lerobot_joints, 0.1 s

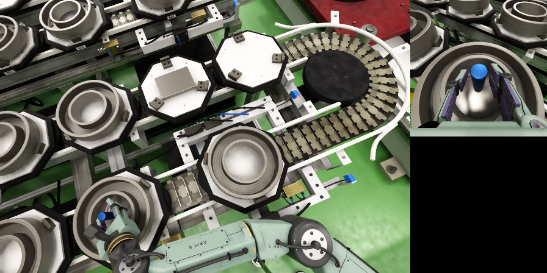R joints -67 102 -85 60 59 -68 -126, 179 822 973, 16 75 -64, 98 -19 1, 46. Torso joints 571. Camera 323 542 1575, 28 17 -94, 39 -92 -5
{"j1.pos": -67.0, "j2.pos": 101.7, "j3.pos": -85.4, "j4.pos": 60.0, "j5.pos": 58.6, "j6.pos": -67.7, "j7.pos": -126.4, "grip.pos": 39, "t1.pos": 570.9}

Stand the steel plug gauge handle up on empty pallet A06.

{"j1.pos": -67.0, "j2.pos": 101.7, "j3.pos": -85.4, "j4.pos": 59.9, "j5.pos": 58.7, "j6.pos": -67.8, "j7.pos": -126.4, "grip.pos": 44, "t1.pos": 570.8}
